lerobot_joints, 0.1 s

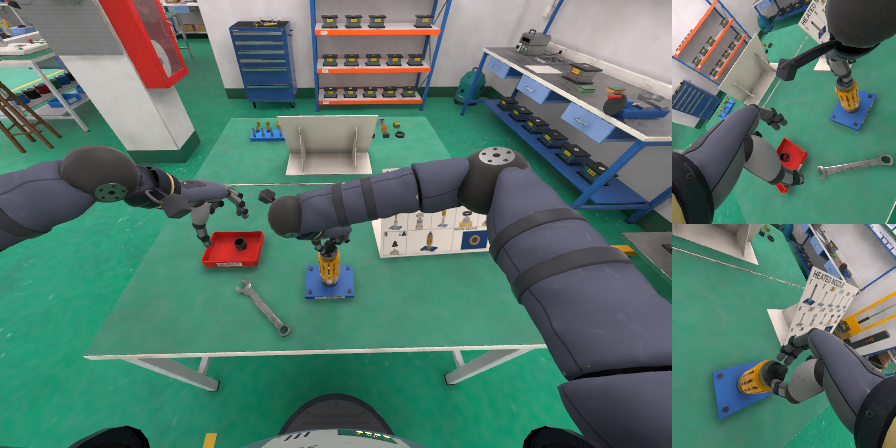R joints 91 3 -105 95 63 -102 135, 498 20 204, 1 0 -100, 74 -67 1, 31, tips 15 24 124, 24 69 125, 6 70 125, -10 40 66, -22 40 58. L joints 86 74 -80 127 77 -62 26, 466 239 309, 0 0 -100, -87 49 0, 80, tips 15 1 125, 24 -94 126, 6 -94 125, -10 -41 67, -21 -39 60. Torso joints 779. Base. Head 0 48. Camera 129 0 689, 67 0 -74, 0 -100 0
{"right_j1.pos": 90.8, "right_j2.pos": 2.5, "right_j3.pos": -105.1, "right_j4.pos": 94.9, "right_j5.pos": 63.1, "right_j6.pos": -101.8, "right_j7.pos": 135.4, "right_grip.pos": 32, "right_thumb_x.pos": 14.6, "right_thumb_y.pos": 23.8, "right_thumb_z.pos": 124.0, "right_index_x.pos": 23.9, "right_index_y.pos": 69.1, "right_index_z.pos": 125.1, "right_middle_x.pos": 6.1, "right_middle_y.pos": 69.6, "right_middle_z.pos": 125.4, "right_ring_x.pos": -9.7, "right_ring_y.pos": 40.3, "right_ring_z.pos": 66.0, "right_little_x.pos": -21.9, "right_little_y.pos": 39.9, "right_little_z.pos": 57.9, "left_j1.pos": 86.0, "left_j2.pos": 74.1, "left_j3.pos": -80.4, "left_j4.pos": 126.8, "left_j5.pos": 77.0, "left_j6.pos": -61.6, "left_j7.pos": 26.4, "left_grip.pos": 84, "left_thumb_x.pos": 15.3, "left_thumb_y.pos": 1.2, "left_thumb_z.pos": 124.5, "left_index_x.pos": 24.2, "left_index_y.pos": -94.2, "left_index_z.pos": 125.8, "left_middle_x.pos": 6.4, "left_middle_y.pos": -94.4, "left_middle_z.pos": 125.2, "left_ring_x.pos": -9.7, "left_ring_y.pos": -40.5, "left_ring_z.pos": 66.5, "left_little_x.pos": -21.0, "left_little_y.pos": -38.7, "left_little_z.pos": 59.9, "t1.pos": 779.1, "forward.pos": 0.0, "left.pos": 0.0, "turn_left.pos": 0.0, "pan.pos": 0.0, "tilt.pos": 48.0}

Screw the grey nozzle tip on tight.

{"right_j1.pos": 94.9, "right_j2.pos": 5.8, "right_j3.pos": -107.0, "right_j4.pos": 101.1, "right_j5.pos": 61.2, "right_j6.pos": -95.1, "right_j7.pos": 127.4, "right_grip.pos": 32, "right_thumb_x.pos": 14.5, "right_thumb_y.pos": 23.3, "right_thumb_z.pos": 123.9, "right_index_x.pos": 23.9, "right_index_y.pos": 69.2, "right_index_z.pos": 125.1, "right_middle_x.pos": 6.1, "right_middle_y.pos": 69.7, "right_middle_z.pos": 125.4, "right_ring_x.pos": -9.7, "right_ring_y.pos": 40.3, "right_ring_z.pos": 66.3, "right_little_x.pos": -20.9, "right_little_y.pos": 38.9, "right_little_z.pos": 59.9, "left_j1.pos": 87.6, "left_j2.pos": 73.8, "left_j3.pos": -79.5, "left_j4.pos": 126.6, "left_j5.pos": 78.9, "left_j6.pos": -63.3, "left_j7.pos": 26.2, "left_grip.pos": 84, "left_thumb_x.pos": 15.4, "left_thumb_y.pos": 1.1, "left_thumb_z.pos": 124.6, "left_index_x.pos": 24.2, "left_index_y.pos": -94.4, "left_index_z.pos": 125.8, "left_middle_x.pos": 6.3, "left_middle_y.pos": -94.5, "left_middle_z.pos": 125.2, "left_ring_x.pos": -9.7, "left_ring_y.pos": -40.6, "left_ring_z.pos": 66.6, "left_little_x.pos": -21.2, "left_little_y.pos": -39.1, "left_little_z.pos": 59.5, "t1.pos": 766.0, "forward.pos": 0.0, "left.pos": 0.0, "turn_left.pos": 0.0, "pan.pos": 0.0, "tilt.pos": 48.0}
